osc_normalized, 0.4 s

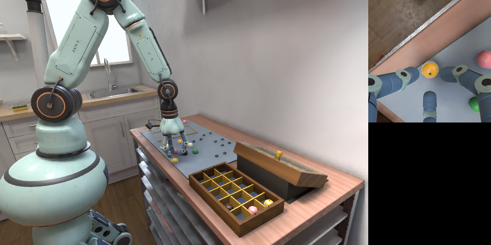R 321 -120 56, -1 0 -100, 92 38 -1, 31, tips 0 -23 146, 20 12 146, -20 12 147. Base. Camera 28 -789 425, 44 84 -32, 87 -48 -8

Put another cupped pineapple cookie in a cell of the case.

[0.000, 0.003, -0.020, 0.000, 0.000, 0.000, 0.57, 0.000, 0.000, 0.000, 0.000, 0.000, 0.000, 0.000, 0.000, 0.000, 0.000, 0.000, 0.000]
